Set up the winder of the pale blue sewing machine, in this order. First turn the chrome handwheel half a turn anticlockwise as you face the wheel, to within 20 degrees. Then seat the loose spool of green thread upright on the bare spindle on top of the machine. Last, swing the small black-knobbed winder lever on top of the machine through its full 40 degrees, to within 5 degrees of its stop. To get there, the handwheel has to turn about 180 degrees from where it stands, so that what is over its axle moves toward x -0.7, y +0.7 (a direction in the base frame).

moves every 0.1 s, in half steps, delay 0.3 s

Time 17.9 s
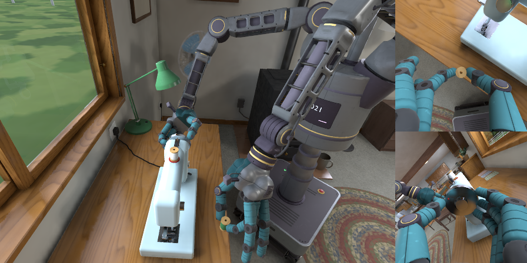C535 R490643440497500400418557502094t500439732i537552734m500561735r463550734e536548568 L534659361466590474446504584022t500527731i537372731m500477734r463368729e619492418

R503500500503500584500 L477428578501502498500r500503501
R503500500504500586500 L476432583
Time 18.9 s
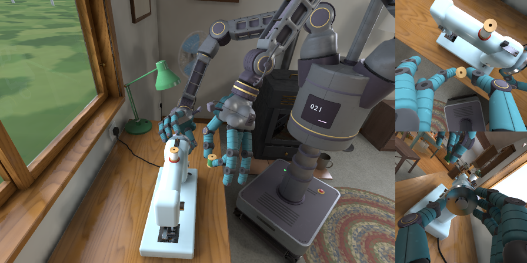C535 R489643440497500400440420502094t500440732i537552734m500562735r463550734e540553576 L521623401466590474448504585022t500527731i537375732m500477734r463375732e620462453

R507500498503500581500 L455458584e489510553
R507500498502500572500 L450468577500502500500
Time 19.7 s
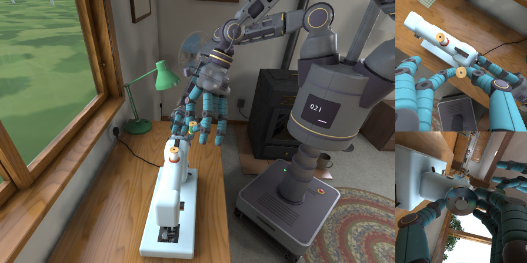C535 R489643440497500400534406499093t500440732i537551734m500562735r463550734e545562585 L502610429467591474449506586022t500527731i537375732m500477734r463375732e619461476

L503500500500502503500
L504500501
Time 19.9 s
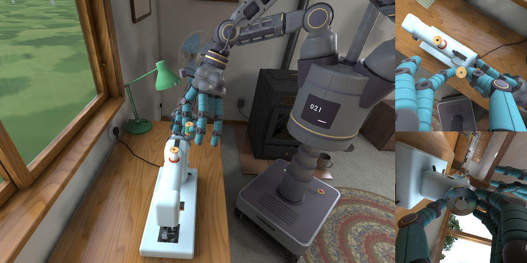C535 R489643440497500400536407499093t500440732i537551734m500562735r463550734e546563586 L500611429467591474449506586022t500527731i537375732m500477734r463375732e617464475

hold
hold
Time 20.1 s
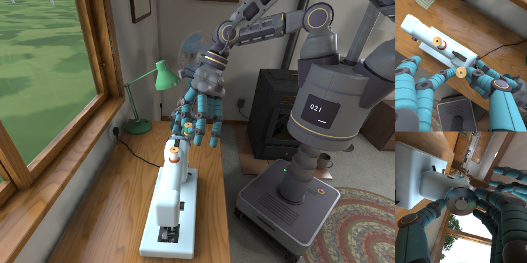C535 R489643440497500400536407499093t500440732i537551734m500562735r463550734e546563586 L499611429466591475449505586022t500527731i537375732m500477734r463375732e617465475

hold
hold
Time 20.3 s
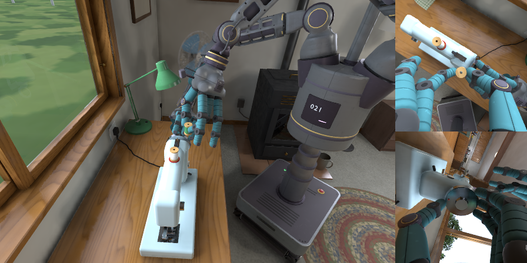C535 R489643440497500400536407499093t500440732i537551734m500561735r463550734e546563586 L499611429466591475449505586022t500527731i537375732m500477734r463375732e617465474

hold
hold
hold
L506500499
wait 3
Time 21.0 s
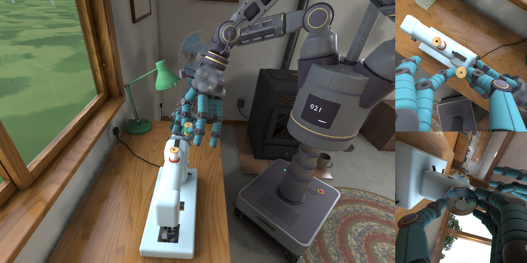C535 R489643440497500400536407499093t500440732i537551734m500561735r463550734e546563586 L499611429466591475449505586022t500527731i537375732m500477734r463375732e617465474

Rt500505500i500498500m500493500r500499500e503514492 L495500496
R507500501t500499500i500499500m500499500r500499500e507518501 L486500492
Ri500501500m500501500r500501500e509520502 L474500487
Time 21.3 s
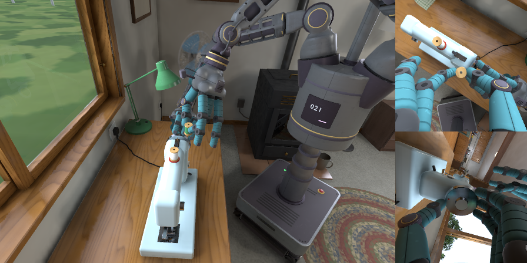C535 R489643440497500400536407499093t500440732i537551734m500561735r463550734e546563586 L499611429466590475449505586022t500527731i537375732m500477734r463375732e617464474

R506502502t500499500i500502500m500502500r500502500 L467502484
Rt500498500i500503500m500502500r500503500e507518495 L464500484
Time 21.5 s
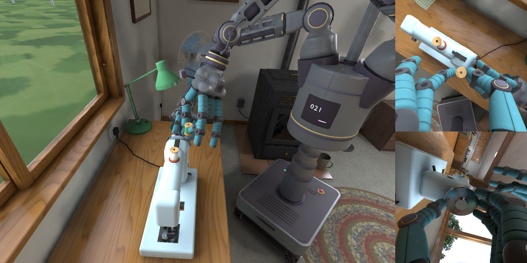C535 R489643440497500400536407499093t500440732i537551734m500562735r463550734e546564587 L499611429466590475449505586022t500527731i537375732m500477734r463375732e617465474

R503500505t500497500i500504500m500503500r500504500e508520499 L470502487
R506500512t500491500i500513500m500508500r500514500e509518505 L482504491
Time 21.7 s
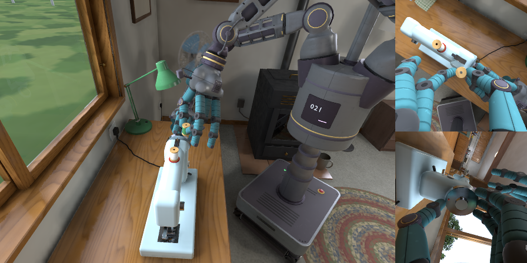C535 R489643440497500400536407499095t500439732i537551734m500562735r463550734e547565588 L497611428466591475449505586022t500527731i537375732m500477734r463375732e616467473

R504500524t500487500i500518501m500513500r500519501e510516510 L491504495
R505500539t500483500i500521501m500517500r500522501e520520523 L498506499
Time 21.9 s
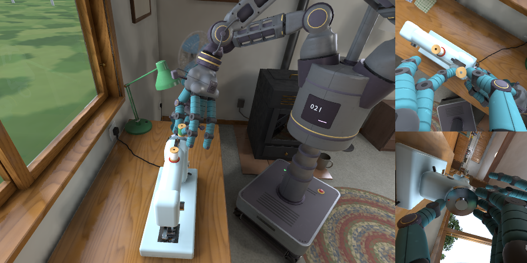C535 R490643440497500400535407499097t500438732i537552734m500563735r463551734e548566589 L492611426467591475449505586022t500527731i537375732m500477734r463375732e614470471

R503500555500500500500t500485500i500517500m500515499r500517500e530526536 L501508498
R504500566t500490500m500508500e536530541 L503510500
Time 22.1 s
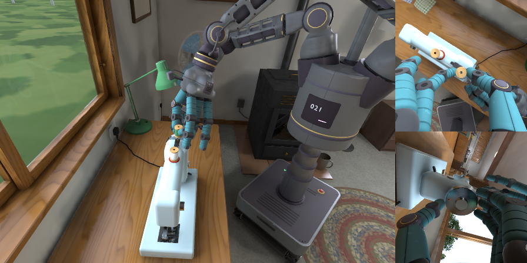C535 R490643441497500400535406499102t500436732i537556734m500566735r463555734e549568590 L490611425467591475449505586022t500527731i537375732m500477734r463375732e612473470

R504500569m500501500e536530538 L504512501
R505500562i500502500m500497500r500502500e526520528 L504512501
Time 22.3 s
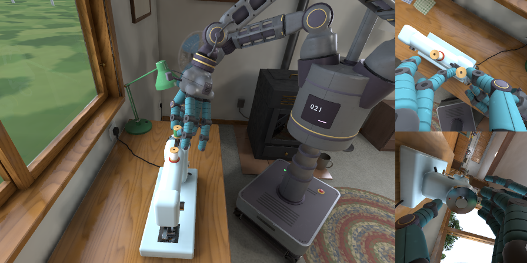C535 R490643445497500400535406499121t500427732i537570735m500576735r463570735e551569594 L489612424466591475449505586022t500527731i537375732m500477734r463375732e612474470

R504500554e513508515 L506514499
R503500538e503500505 L504514498
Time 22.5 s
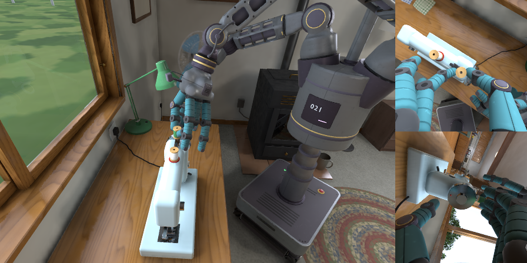C535 R490643451497501400535406498136t500419732i537578734m500583735r463578735e555571600 L489613424466591475449505586022t500527731i537375732m500477734r463375732e612474470

R503498522e498502496 L504514498
R503498510 L503510500
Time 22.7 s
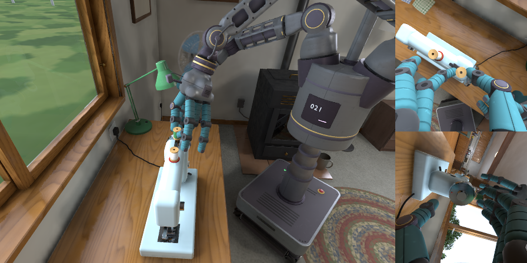C535 R490643458497501400535406498137t500418732i537580734m500582735r463579734e559573604 L489614425466591475449505586022t500527731i537375732m500477734r463375732e611475470

L503508500
R503500500
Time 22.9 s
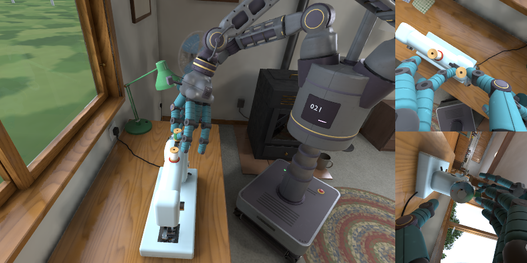C535 R490643462497500400535406499135t500417732i537580734m500581735r463580735e560572607 L489616424466591475449505586022t500527731i537375732m500477734r463375732e611476470

hold
hold
